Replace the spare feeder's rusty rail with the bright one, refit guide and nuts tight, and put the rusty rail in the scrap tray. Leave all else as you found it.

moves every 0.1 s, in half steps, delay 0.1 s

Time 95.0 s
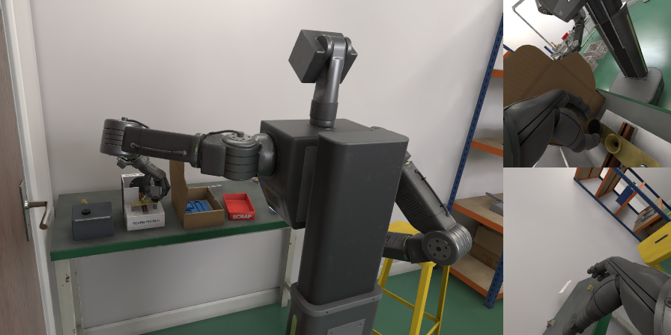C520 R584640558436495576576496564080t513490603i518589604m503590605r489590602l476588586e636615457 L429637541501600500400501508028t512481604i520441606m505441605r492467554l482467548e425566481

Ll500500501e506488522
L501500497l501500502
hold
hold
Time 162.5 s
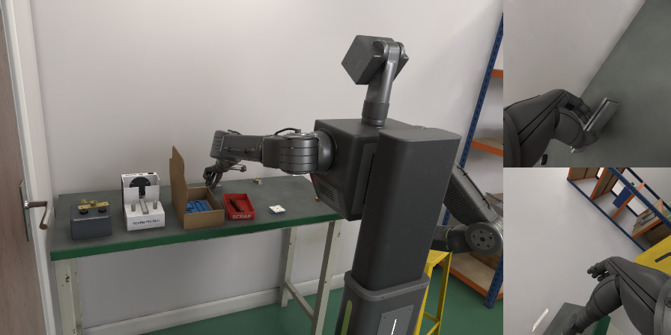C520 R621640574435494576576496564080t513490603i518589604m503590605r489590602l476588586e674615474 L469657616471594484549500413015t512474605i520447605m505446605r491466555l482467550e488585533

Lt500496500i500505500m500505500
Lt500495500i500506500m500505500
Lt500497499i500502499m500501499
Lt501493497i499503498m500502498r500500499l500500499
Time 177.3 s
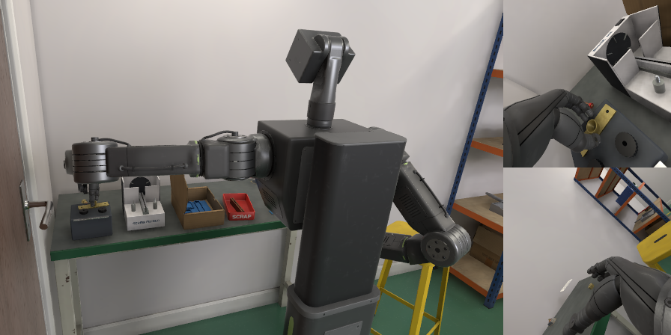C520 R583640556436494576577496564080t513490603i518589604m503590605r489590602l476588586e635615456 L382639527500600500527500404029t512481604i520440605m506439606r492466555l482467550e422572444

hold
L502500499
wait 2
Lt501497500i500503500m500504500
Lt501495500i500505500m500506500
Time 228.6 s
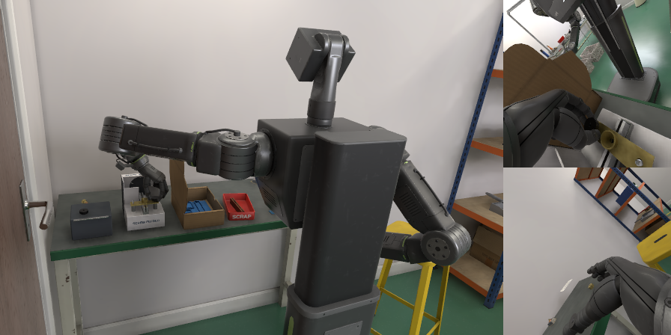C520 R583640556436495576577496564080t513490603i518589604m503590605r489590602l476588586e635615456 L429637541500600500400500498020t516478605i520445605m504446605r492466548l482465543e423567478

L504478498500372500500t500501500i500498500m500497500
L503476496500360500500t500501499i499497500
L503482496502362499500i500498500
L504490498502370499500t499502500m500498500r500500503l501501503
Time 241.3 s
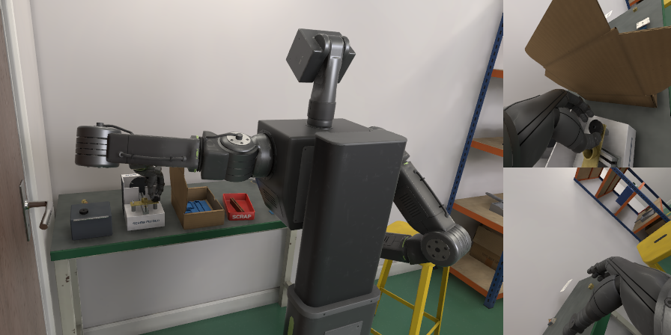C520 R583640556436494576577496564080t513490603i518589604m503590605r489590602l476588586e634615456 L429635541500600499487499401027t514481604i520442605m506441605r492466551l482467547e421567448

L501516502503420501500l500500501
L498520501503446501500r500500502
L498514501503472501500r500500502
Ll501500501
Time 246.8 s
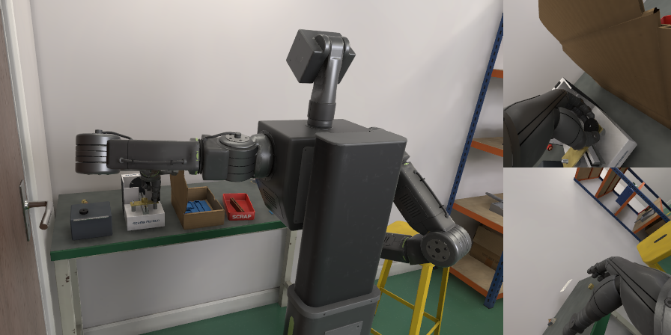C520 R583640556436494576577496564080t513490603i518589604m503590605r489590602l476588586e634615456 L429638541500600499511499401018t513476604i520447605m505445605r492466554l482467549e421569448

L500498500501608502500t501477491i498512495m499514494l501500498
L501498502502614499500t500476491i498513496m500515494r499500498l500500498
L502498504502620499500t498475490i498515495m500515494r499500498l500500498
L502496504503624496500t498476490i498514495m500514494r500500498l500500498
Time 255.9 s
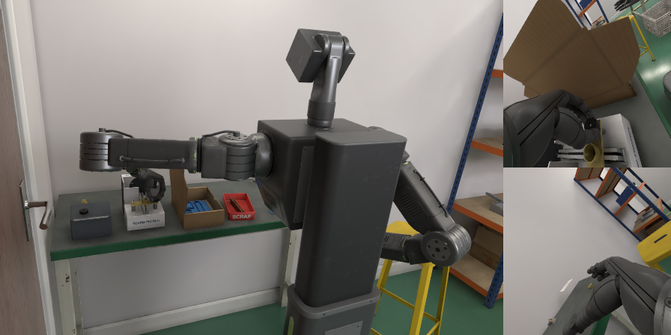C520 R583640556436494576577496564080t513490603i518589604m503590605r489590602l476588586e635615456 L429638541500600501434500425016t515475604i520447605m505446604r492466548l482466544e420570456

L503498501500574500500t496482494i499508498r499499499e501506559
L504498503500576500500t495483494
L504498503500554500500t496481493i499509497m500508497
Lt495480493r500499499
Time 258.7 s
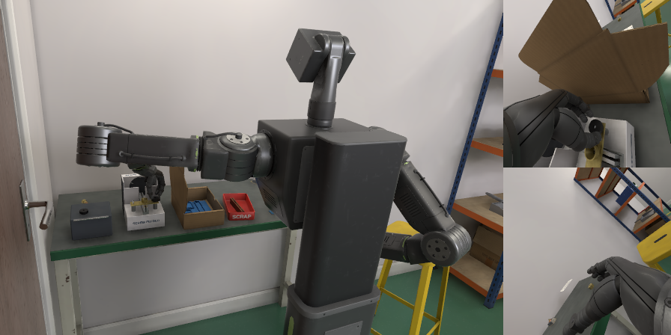C520 R583640556436494576577496564080t513490603i518589604m503590605r489590602l476588586e635615456 L429635541499600498482498402027t514480604i520441605m505441605r492465551l481466546e421566450

L504518503504428500500r500499503l501502503
L501518502504456500500r500500502l501501503
Lr500500502l501500503
L500504500500492500500l500500502
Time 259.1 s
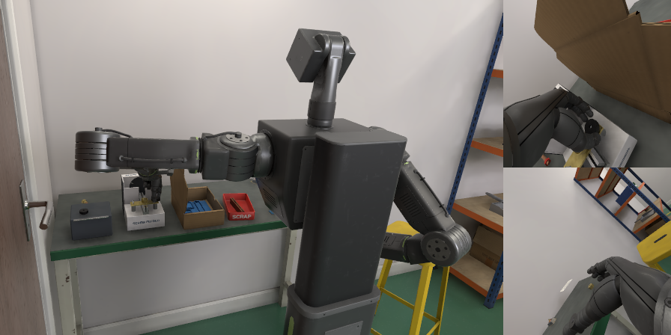C520 R583640556436494576577496564080t513490603i518589604m503590605r489590602l476588586e635615456 L429638541500600501508501400027t513481604i520441605m505441605r492465554l482467549e421568448

Lr500501501
L502498499
Lt500499500i500501500m500502500r500501501
L502498499500502500500t500496500i500504500m500505500
L500498500500504500500m500505500
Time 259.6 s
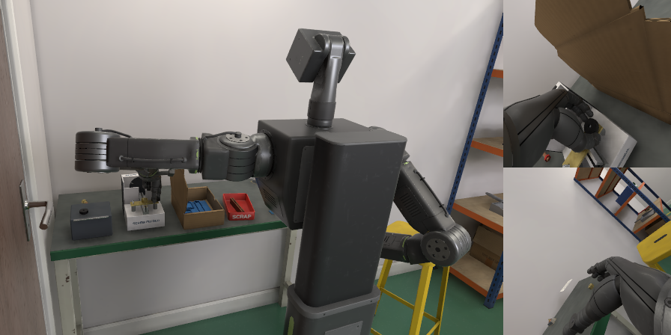C520 R583640556436494576577496564080t513490603i518589604m503590605r489590602l476588586e635615456 L429638541500600500508500400025t513480604i520442605m505442605r492466555l482467550e421568448

L499498498500508500500t500496500i500505500m500505500
L500498500500512500500t500499500i499500500m500501500
L502500499498536501500t500491498i499503499m500504498r500500499l500500499
L502500499498568501500t501483495i499506498m500508496r500500497l501500498
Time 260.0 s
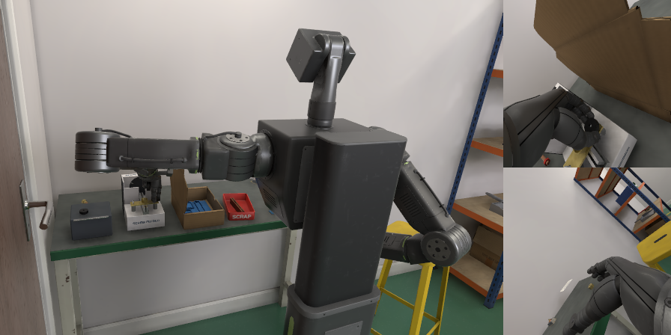C520 R583640556436494576577496564080t513490603i518589604m503590605r489590602l476588586e635615456 L429638541500600500500500400020t514478604i519445605m505445606r492466555l482467550e421568448

L500500500500596500500t501480493i499509497m499509495
L501498502502612499500m499509496l501499498
L504496503504598498500t497480493i499512497m500511496r500500498l501500498
L507496501504564498500t495483494m501508497r500500498
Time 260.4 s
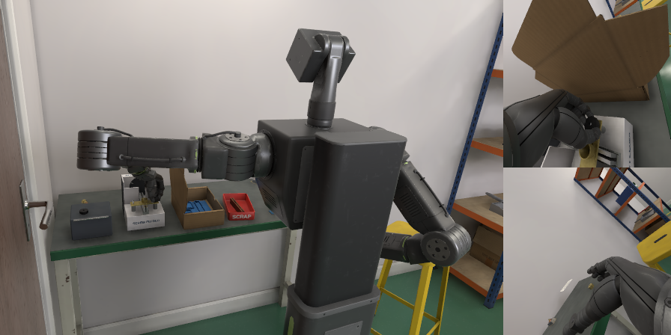C520 R583640556436495576577496564080t513490603i518589604m503590605r489590602l476588586e635615456 L428638541500600499445499416016t519474604i519444605m504449604r492466552l483467547e420569454

L507496501t493483494m501506498r500500498l500500498
Lt492480493i499512496m500506498r500500498l500500498
Lt491479492r500500498
Lr500500498l500499498
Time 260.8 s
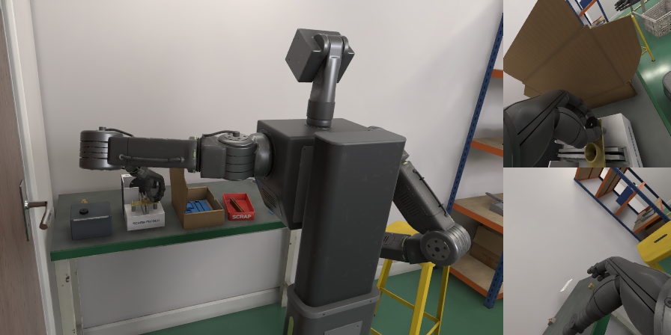C520 R583640556436495576577496564080t513490603i518589604m503590605r489590602l476588586e635615456 L428638541500600500436501423014t519475604i521446605m504450604r492466549l482467544e420569456

Lt495489497i499506499m501503499r500500499l500500499
Lt501500500i500499500m501500500r500500501l500500501
Lt501501500i499498500m501499500
Lt500501500i500498500m500498500
Lt498501500i500498500m500497500
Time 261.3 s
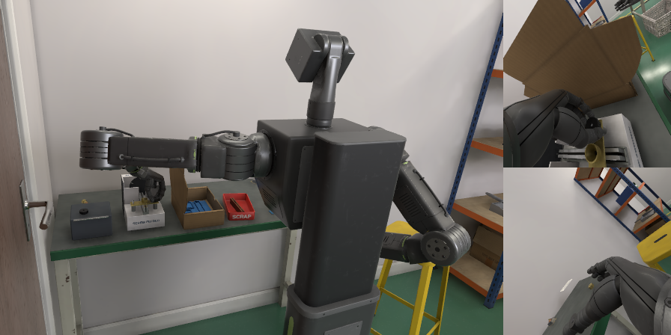C520 R583640556436495576577496564080t513490603i518589604m503590605r489590602l476588586e635615456 L429638541500600500435501424019t521478604i520444605m504448605r492466550l482467545e420569456

Lt498502500i500497500m500497500
Li500498500m500498499
hold
L499488498m500499500
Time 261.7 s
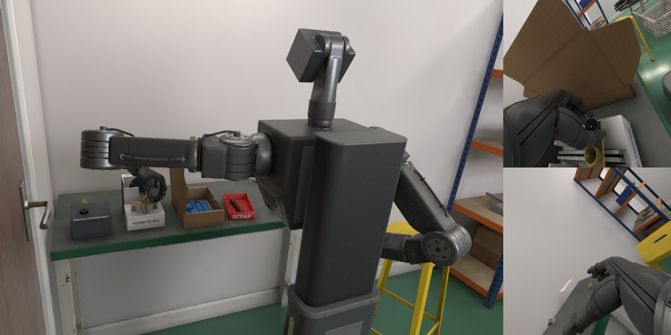C520 R583640556436494576577496564080t513490603i518589604m503590605r489590602l476588586e635615456 L429638541500600500435500424023t519479604i520442605m504446604r492466550l482467545e420569456

L498466496500498500500t497500500m501497501r500500502l500500501
L484454490500482500500t495500500m501497501r500500503
L462462476500454500500t495500500m501497501r500500503l500500501
L438478461500426500500t496500500r500499503l500500501
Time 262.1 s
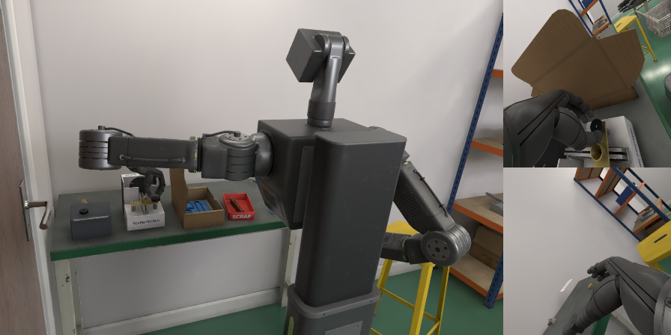C520 R583640556436494576577496564080t513490603i518589604m503590605r489590602l476588586e635615456 L425632539500600500448500415024t515479604i520442605m505443605r492466553l482467546e420568452

L421488453500408500500r500500502l500500501
L412494448500400500500l500500501
L410494449500398500500r500500501l500500501
L412496448501396502500l500500501
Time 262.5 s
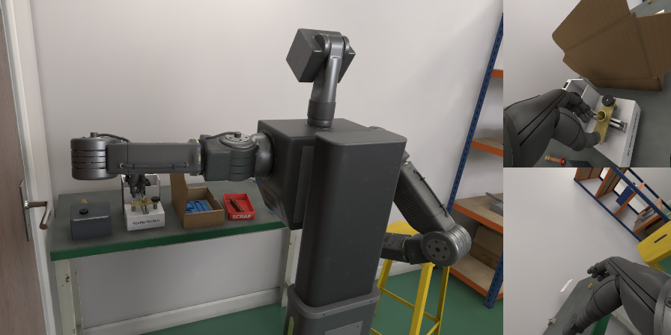C520 R583640556436494576577496564080t513490603i518589604m503590605r489590602l476588586e635615456 L410631530501600500504500400025t513479604i520442605m505442605r492466555l482467548e423569438

L413496450501396502500l500500503
L410496449499396503500
L408494450498396501500t499500500
L410496449498396501500
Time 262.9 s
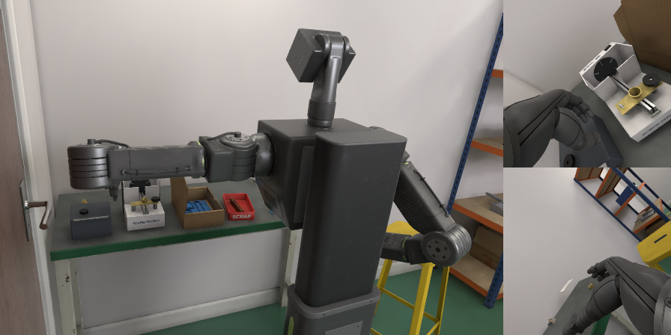C520 R583640556436494576577496564080t513490603i518589604m503590605r489590602l476588586e635615456 L394630521501600500561499421025t513479604i520442605m505442605r492466555l482467550e425570432

L414496452499400503500
L425496458499412503500
L443496467499432503500
L463496478499454503500
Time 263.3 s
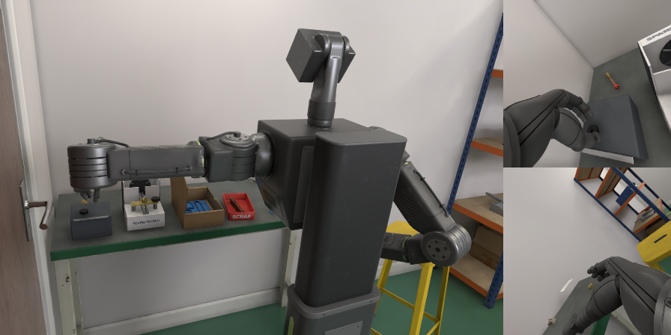C520 R583640556436494576577496564080t513490603i518589604m503590605r489590602l476588586e635615456 L382630515500600500590500456025t512479604i520442605m505442605r492466555l482467550e424569433

hold
hold
hold
hold
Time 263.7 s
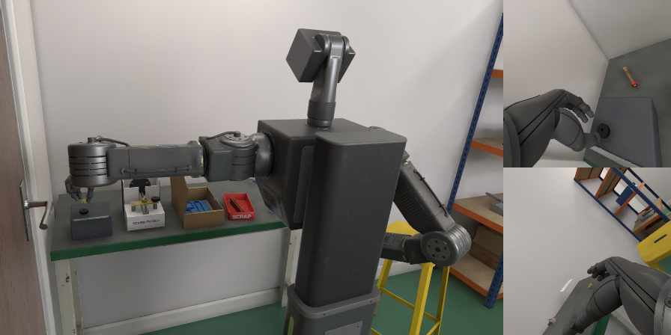C520 R583640556436494576577496564080t513490603i518589604m503590605r489590602l476588586e635615456 L380630514500600500594500465025t512479604i520442605m505442605r492466555l482467550e424569434

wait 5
L503498501
hold
hold
L499520503t500502500i500498500m500498500
L499540503
L499550503501500497500t500502500m500498500
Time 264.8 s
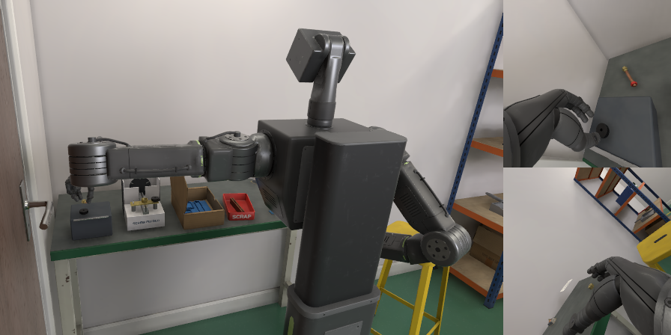C520 R583640556436494576577496564080t513490603i518589604m503590605r489590602l476588586e635615456 L380633514499600500594500465027t512480604i520441605m505441605r492466555l482467550e424570435

L502542504
L501532502
L502524499
L502514499
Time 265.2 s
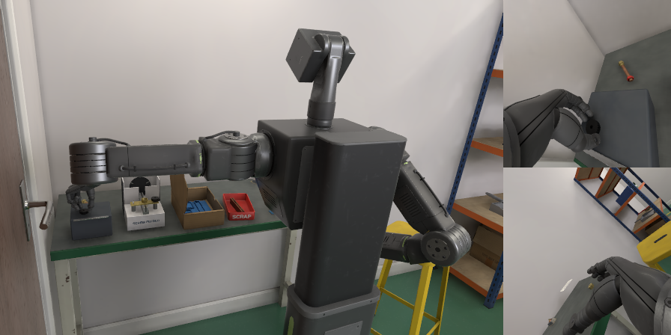C520 R583640556436495576577496564080t513490603i518589604m503590605r489590602l476588586e635615456 L379639514501600500594499465029t512481604i520440605m505440605r492466555l482467550e423570437

hold
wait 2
Lt500497500i500503500m500503500
Lt500495500i500505500m500505500
Lm500505500
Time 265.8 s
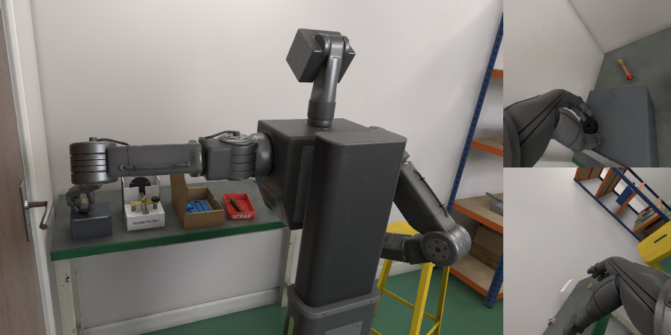C520 R583640556436494576577496564080t513490603i518589604m503590605r489590602l476588586e635615456 L379640514501600500594499465025t512479604i520442605m505442605r492466555l482467550e423570438

Lt500496500i500505500m500505500
Lt501500500i500501500m500501500
Lt501495499i499502500m500503499l501500499
Lt501489497i499504499m500504498r500500497l501500498
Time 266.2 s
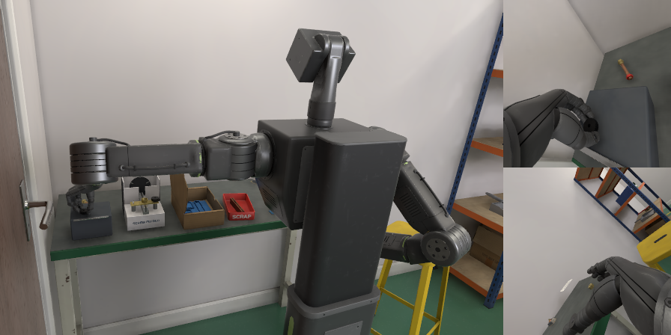C520 R583640556436494576577496564080t513490603i518589604m503590605r489590602l476588586e635615456 L379640514501600500594499465021t513478605i520445606m505444606r492466555l482467550e423570438

Lt501487496i499505498m500506497
L503496501i499506498l501500498
L503482501t500488497i499507498m500507498r500500498l500500498
L504466500r500500498
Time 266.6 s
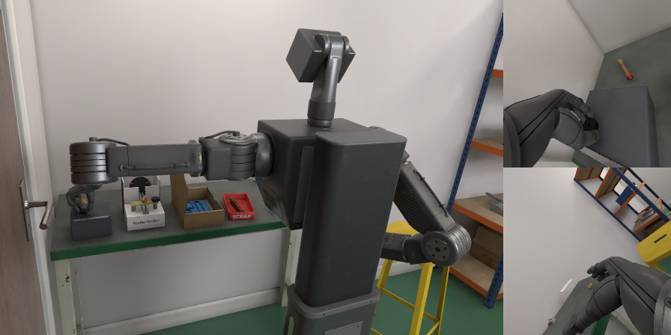C520 R583640556436494576577496564080t513490603i518589604m503590605r489590602l476588586e635615456 L379640514501600500594499465018t513476604i520446605m505445605r492466553l483467548e423570438

L511454504501496502500r500500498l500500498
L523454511499490503500
L548464528498480501500r499500498l500500498
L574476545500470500500
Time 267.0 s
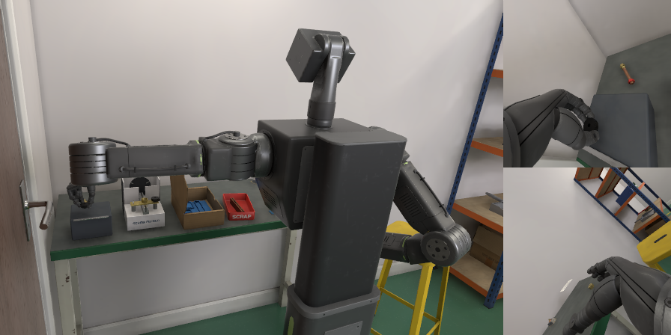C520 R583640556436494576577496564080t513490603i518589604m503590605r489590602l476588586e635615456 L382633515500600500595500468018t512476604i520446605m505445605r492466551l482467546e423570437

L593484558500462500500t501487496r500500498l500499498
Re500500500 L606488566499460498500t501485496i499507498m499507497r500499498e484480589
Re500500500 L599490560499464498500t501483495i499508498m499508497e487448601
L583488550500468500500m500509496l500499499e496416605
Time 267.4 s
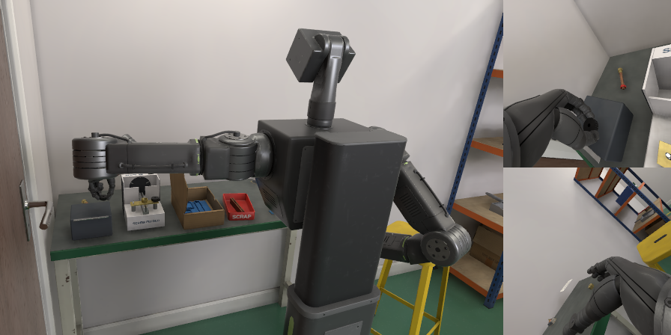C520 R583640556436494576577496564080t513490603i518589604m503590605r489590602l476588586e635615456 L399631526501600501600499491017t513476604i520446605m505445605r492466548l482466544e420567450

L569488539498470501500r500499499e505408601
L556494531498466501500i498508497l500499499e514418601
L550504527498462501500e521436601
L535516519500462500500e522456589
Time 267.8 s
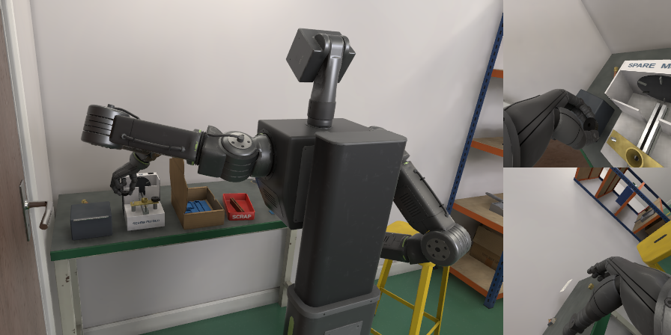C520 R583640556436494576577496564080t513490603i518589604m503590605r489590602l476588586e635615456 L409630532500600500600500508017t513476604i520447605m506446605r492465547l482465543e422553468

L518522511500464500500e519474569
L508520503499474498500e511492541
L502512499t500487497i499506499m499506498r499499500
Lt500488497i499505499
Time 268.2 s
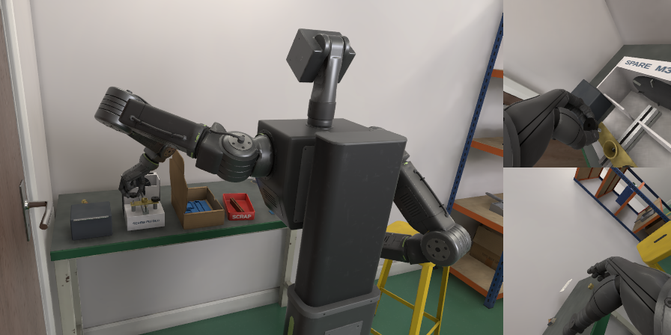C520 R583640556436495576577496564080t513490603i518589604m503590605r489590602l476588586e635615456 L412634534500600500596500528017t512476604i520446605m505446605r492465547l482465543e425550477

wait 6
L501498497
hold
hold
hold
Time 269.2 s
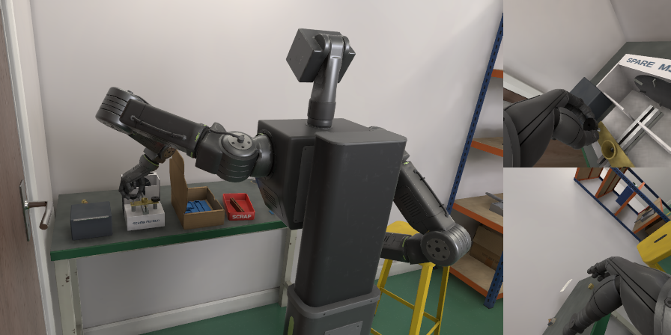C520 R583640556436495576577496564080t513490603i518589604m503590605r489590602l476588586e635615456 L412634534501600500596499528018t512476604i520446605m504445605r491464547l482465543e425550477

L502502499
L503504501
L503506501
L502506499
L502508499
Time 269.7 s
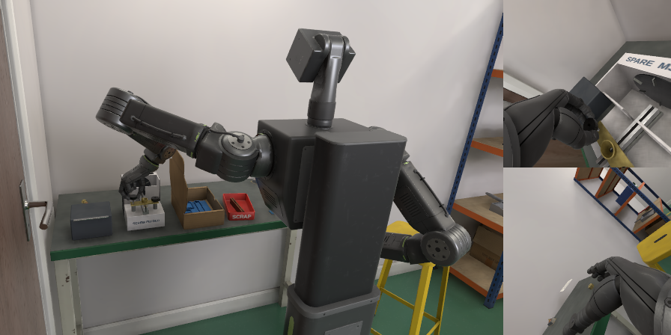C520 R583640556436495576577496564080t513490603i518589604m503590605r489590602l476588586e635615456 L412635534501600500596499528018t512476604i520446605m504445605r491464547l482465543e425551478

L502510499
hold
hold
hold
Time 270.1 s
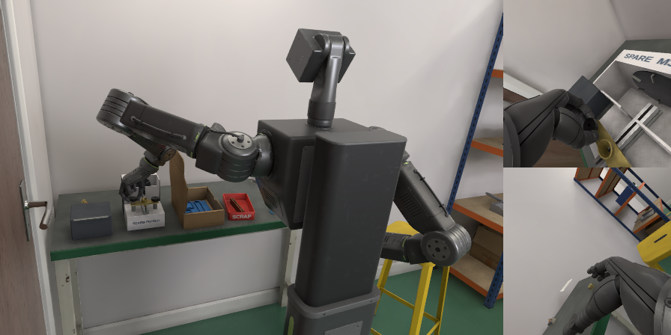C520 R583640556436495576577496564080t513490603i518589604m503590605r489590602l476588586e635615456 L412636534501600500596500528018t512476604i520446605m504445605r491464547l482465543e425551478

hold
L502500499501500502500t500489497m501505498
L502502499t500490497
L502502499501502502500t500491497i499505498
L502502499500504500500
